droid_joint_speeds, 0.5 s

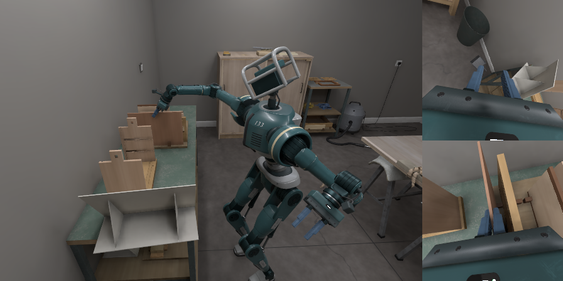R joints 114 76 -105 88 77 -64 27, 557 -522 252, 59 -17 -79, -24 -97 4, 6. L joints -48 29 95 134 90 -82 29, 211 532 242, 79 13 -60, 50 -70 51, 40. Torso joints 402. Base. Camera 637 913 840, -27 -83 -49, -95 31 0

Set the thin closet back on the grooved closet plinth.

[0.17, -0.11, 0.18, -0.16, 0.09, -0.33, -0.14, 1.00, 0.00, 0.00, 0.00, 0.00, 0.00, 0.00, 0.00, 0.64, 0.000, 0.000, 0.000, 0.000]
